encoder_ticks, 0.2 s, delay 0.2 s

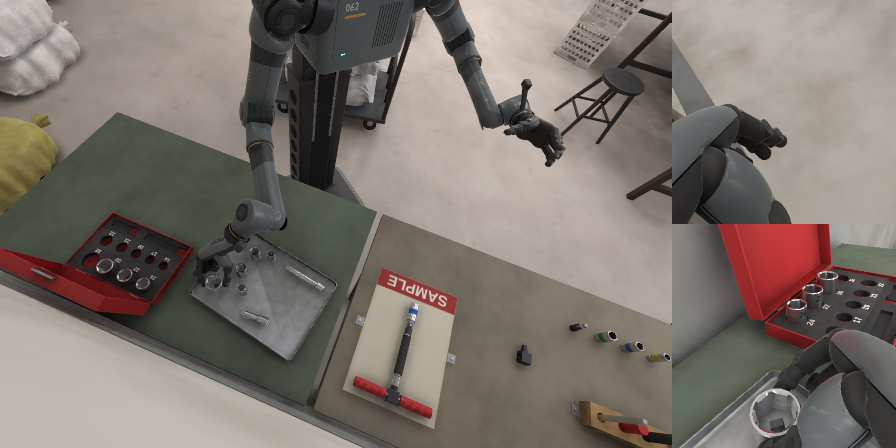R joints -7 15 14 89 -30 -72 133, 429 -594 38, 53 -29 -80, -57 -82 -8, 23, tips 16 18 123, 26 71 125, 6 44 69, -13 40 60. L joints -6 50 -15 108 8 25 125, 559 232 342, 27 -95 17, -93 -31 -20, 96, tips 17 13 122, 29 -106 123, 6 -107 125, -18 -107 121. Torso joints 734. Base. Camera 767 -515 854, -37 32 -87, 49 87 11
1966,2216,2202,3063,1712,1234,3561,23,16,18,123,26,71,125,6,44,69,-13,40,60,1978,2614,1881,3275,2143,2328,3473,96,17,13,122,29,-106,123,6,-107,125,-18,-107,121,734,0,0,2048

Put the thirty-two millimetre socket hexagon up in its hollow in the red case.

1966,2216,2204,3077,1714,1225,3553,8,18,33,121,25,55,121,6,44,65,-13,41,57,1978,2614,1882,3275,2143,2329,3473,96,17,13,122,29,-106,124,6,-107,125,-18,-107,121,734,0,0,2048
